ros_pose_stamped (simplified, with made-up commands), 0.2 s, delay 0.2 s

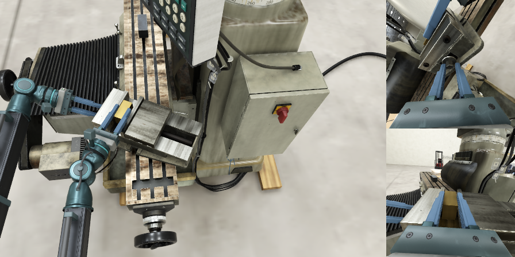R 870 436 103, 95 30 -4, 31 -95 0, 32. L 842 538 32, 51 -79 -34, -69 -14 -71, 23. Camera 584 -29 898, 41 27 -87, 61 -79 5
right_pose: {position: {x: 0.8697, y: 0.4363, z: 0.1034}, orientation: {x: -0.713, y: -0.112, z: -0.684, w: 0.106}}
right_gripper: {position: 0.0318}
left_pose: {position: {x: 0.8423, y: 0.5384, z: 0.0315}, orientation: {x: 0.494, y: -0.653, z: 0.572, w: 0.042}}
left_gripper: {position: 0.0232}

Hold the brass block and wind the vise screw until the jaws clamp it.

right_pose: {position: {x: 0.8694, y: 0.4366, z: 0.1041}, orientation: {x: -0.712, y: -0.112, z: -0.685, w: 0.106}}
right_gripper: {position: 0.0000}
left_pose: {position: {x: 0.8418, y: 0.5374, z: 0.0301}, orientation: {x: 0.691, y: -0.441, z: 0.522, w: 0.235}}
left_gripper: {position: 0.0000}
